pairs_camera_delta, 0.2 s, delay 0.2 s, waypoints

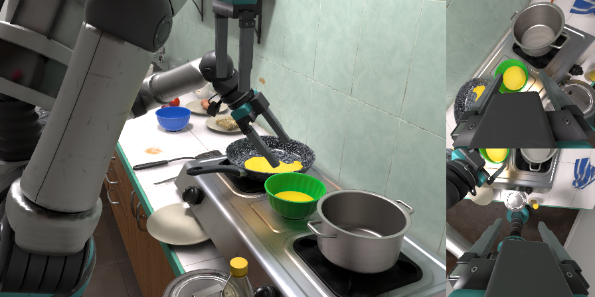R 15 -118 711, -1 91 41, 39 39 -84, 80. L 124 3 953, 60 75 28, -36 57 -74, 80. Camera 691, 1 -91 -41

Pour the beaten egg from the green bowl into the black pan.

R: position x=+0 y=+0 z=+0 | L: position x=+3 y=+4 z=-5 rotation rx=+0.1 ry=+0.1 rz=-0.1
